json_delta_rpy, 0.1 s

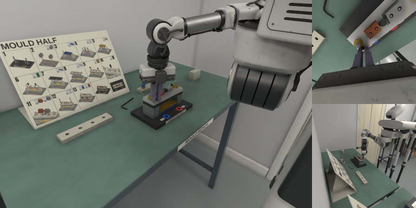R 546 -15 99, 1 0 -100, -43 -90 -1, 8. Base. Camera 138 403 418, 60 -62 -51, -70 -71 4

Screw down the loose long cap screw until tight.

{"arm": {"position": {"x": 0.3, "y": 0.2, "z": 0.0}, "rotation": {"roll": 0.0, "pitch": 0.0, "yaw": -1.4}, "grip": 0.00}}
